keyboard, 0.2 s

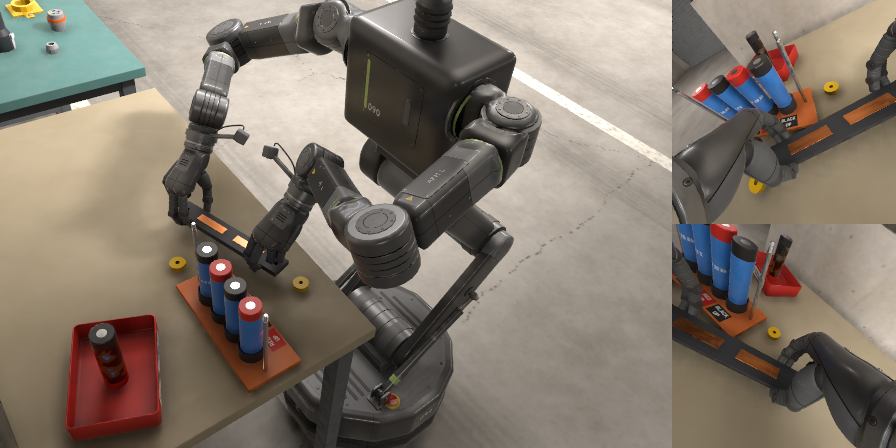R -222 872 904, 14 98 -10, -57 0 -82, 39, tips 15 19 124, 23 73 126, 6 73 125, -9 40 61, -21 39 55. L -71 872 800, -14 99 10, 57 0 82, 39, tips 15 -19 124, 23 -73 125, 6 -73 125, -10 -40 62, -21 -40 56. Base. Camera 925, 6 69 72, 100 -9 0

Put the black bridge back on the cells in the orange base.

R> d5 r37 s22 e2 x15 ring 0 0 -3 little 0 1 -2 L> d1 r36 s27 e2 x15 ring 0 0 -3 little 0 -1 -2
